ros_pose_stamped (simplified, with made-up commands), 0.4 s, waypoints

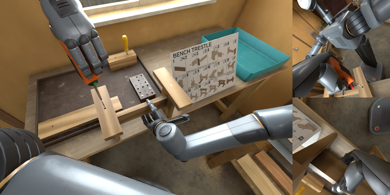R 438 104 946, 75 66 -3, -2 -2 -100, 63, tips 17 7 124, 27 86 125, 6 87 125, -16 87 121. L 321 232 1253, 2 0 -100, 53 85 1, 35, tips 17 -21 123, 26 -73 125, 6 -73 125, -14 -67 121. Base. Camera 121 21 1465, 57 17 -80, 29 -96 0
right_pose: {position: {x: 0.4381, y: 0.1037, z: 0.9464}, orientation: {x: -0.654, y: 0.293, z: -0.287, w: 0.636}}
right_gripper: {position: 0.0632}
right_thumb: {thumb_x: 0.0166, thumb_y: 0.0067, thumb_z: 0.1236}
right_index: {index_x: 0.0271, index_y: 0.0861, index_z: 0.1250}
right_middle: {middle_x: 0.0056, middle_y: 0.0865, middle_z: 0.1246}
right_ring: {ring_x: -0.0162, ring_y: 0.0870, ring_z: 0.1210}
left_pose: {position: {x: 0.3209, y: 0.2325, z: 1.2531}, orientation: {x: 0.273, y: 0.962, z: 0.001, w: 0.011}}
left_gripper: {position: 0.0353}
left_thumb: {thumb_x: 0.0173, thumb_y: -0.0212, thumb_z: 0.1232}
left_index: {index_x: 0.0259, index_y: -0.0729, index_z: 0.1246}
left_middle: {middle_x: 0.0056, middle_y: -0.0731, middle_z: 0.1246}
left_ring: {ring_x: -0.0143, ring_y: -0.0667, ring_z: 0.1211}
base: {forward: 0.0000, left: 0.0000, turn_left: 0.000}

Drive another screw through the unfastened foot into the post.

right_pose: {position: {x: 0.4369, y: 0.1027, z: 0.9424}, orientation: {x: -0.657, y: 0.295, z: -0.285, w: 0.633}}
right_gripper: {position: 0.0484}
right_thumb: {thumb_x: 0.0210, thumb_y: 0.0558, thumb_z: 0.1106}
right_index: {index_x: 0.0281, index_y: 0.0603, index_z: 0.1209}
right_middle: {middle_x: 0.0026, middle_y: 0.0698, middle_z: 0.1208}
right_ring: {ring_x: -0.0192, ring_y: 0.0803, ring_z: 0.1207}
left_pose: {position: {x: 0.3232, y: 0.2355, z: 1.2496}, orientation: {x: 0.273, y: 0.962, z: 0.001, w: 0.010}}
left_gripper: {position: 0.0208}
left_thumb: {thumb_x: 0.0228, thumb_y: -0.0625, thumb_z: 0.1060}
left_index: {index_x: 0.0240, index_y: -0.0466, index_z: 0.1163}
left_middle: {middle_x: 0.0056, middle_y: -0.0521, middle_z: 0.1166}
left_ring: {ring_x: -0.0148, ring_y: -0.0666, ring_z: 0.1211}
base: {forward: 0.0001, left: 0.0000, turn_left: 0.001}
